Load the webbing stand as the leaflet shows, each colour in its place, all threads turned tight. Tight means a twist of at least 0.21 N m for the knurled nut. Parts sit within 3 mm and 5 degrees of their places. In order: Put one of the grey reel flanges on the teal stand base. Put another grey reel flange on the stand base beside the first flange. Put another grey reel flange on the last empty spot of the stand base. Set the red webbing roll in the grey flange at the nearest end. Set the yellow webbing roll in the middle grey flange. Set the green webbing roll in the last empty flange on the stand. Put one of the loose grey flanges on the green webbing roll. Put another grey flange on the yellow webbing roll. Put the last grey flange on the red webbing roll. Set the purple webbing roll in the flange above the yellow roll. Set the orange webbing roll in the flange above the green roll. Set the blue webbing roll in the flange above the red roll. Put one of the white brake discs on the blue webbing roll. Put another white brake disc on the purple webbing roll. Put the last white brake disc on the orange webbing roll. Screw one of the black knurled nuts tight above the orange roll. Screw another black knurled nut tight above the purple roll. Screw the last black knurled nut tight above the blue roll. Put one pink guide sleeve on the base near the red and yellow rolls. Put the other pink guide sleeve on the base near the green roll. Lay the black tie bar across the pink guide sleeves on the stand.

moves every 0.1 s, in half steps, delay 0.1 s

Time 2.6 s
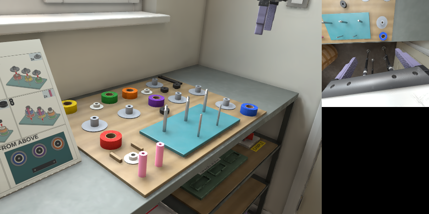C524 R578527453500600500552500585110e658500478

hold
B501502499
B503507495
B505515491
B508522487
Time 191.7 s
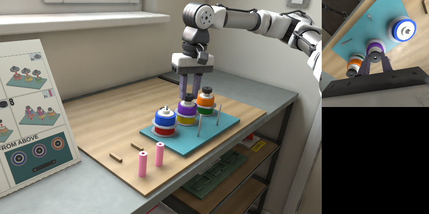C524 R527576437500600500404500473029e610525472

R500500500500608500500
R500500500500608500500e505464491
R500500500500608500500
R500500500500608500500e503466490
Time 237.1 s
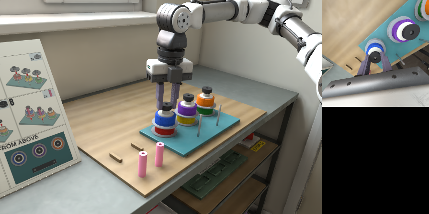C524 R510577419500600500595500531029e586513467

hold
R500500500500502500490
hold
R500500500500506500500
R500500500500526500500
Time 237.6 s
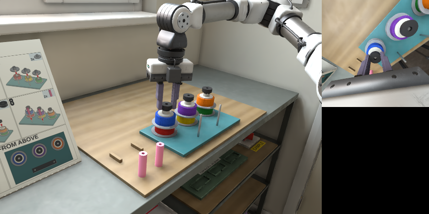C524 R510577419500600500596500527029e586512467

R500500500500546500500
R500500500500536500500
hold
hold
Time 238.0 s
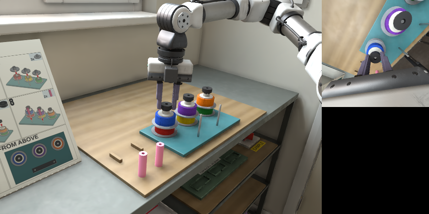C524 R510577419500600500600500505029e586511467

R500500500500502500519
hold
hold
hold
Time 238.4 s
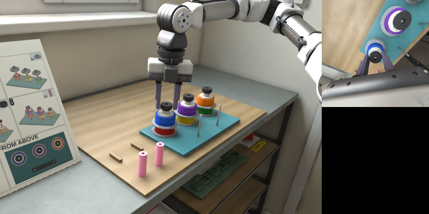C524 R510577419500600500600500505043e586511467

hold
hold
R497484494500500500486e491502504
R494468481e482508504
R486472450e458504494
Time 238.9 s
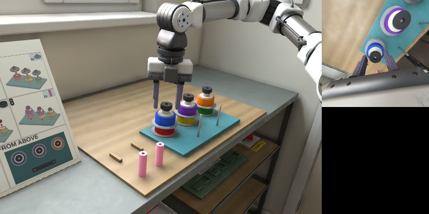C524 R510575418500600500600500504048e586511467

R478486421e433490476
R471496404e420484467
R472504399
R473510400500502500500
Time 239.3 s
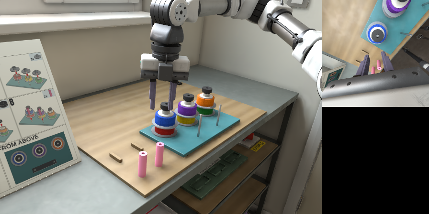C524 R505571403500600500600500504034e573510463

R472514402
R473522405
R477530415e430502452
R483532442
